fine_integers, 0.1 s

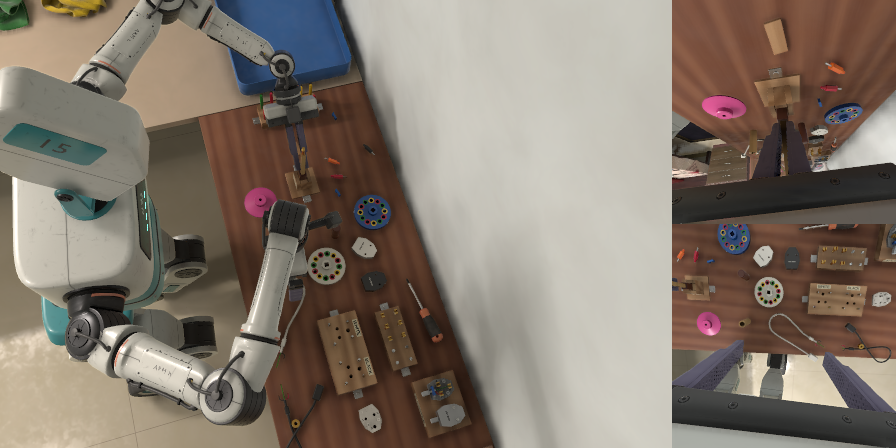R 416 -140 291, 0 0 -100, 0 -100 0, 128. L 498 185 91, 7 -71 -70, 100 9 0, 9. Base. Camera 366 -512 1514, 12 34 -93, 98 -19 6
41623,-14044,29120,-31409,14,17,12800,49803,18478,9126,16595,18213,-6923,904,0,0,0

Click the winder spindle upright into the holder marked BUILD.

41657,-14028,29218,-31410,6,13,12800,49732,18453,8834,16663,18319,-6913,8,-10,7,2
